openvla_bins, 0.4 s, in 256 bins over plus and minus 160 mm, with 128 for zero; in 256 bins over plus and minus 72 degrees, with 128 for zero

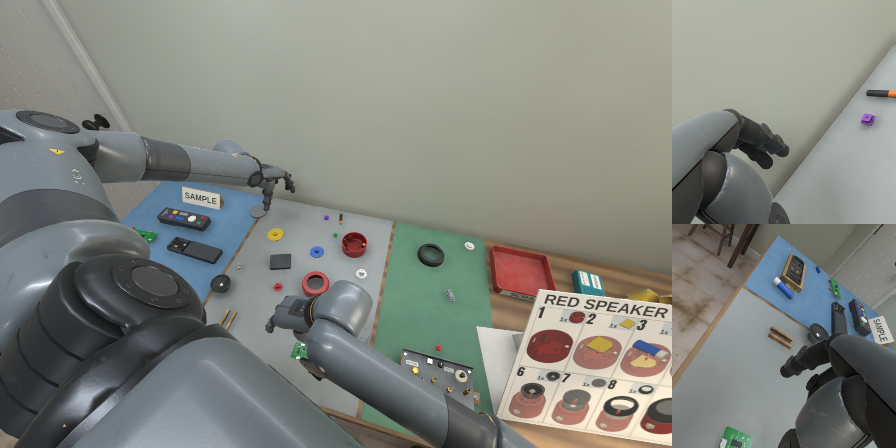R -88 238 595, 0 67 74, -90 -33 29, 70, tips 17 -13 122, 29 104 124, 6 44 75, -13 40 67. L -179 -85 865, 0 67 74, -57 61 -55, 89, tips 17 6 124, 28 -100 125, 6 -100 124, -13 -40 66. Base. Camera 1516, 0 -67 -74

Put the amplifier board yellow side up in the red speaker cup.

128 153 156 128 128 128 121 128 139 127 127 116 120 128 128 128 128 128 128 128 128 128 128 128 128 238 128 128 128 128 128 128 128 128 128 128 128 128 128 128 128
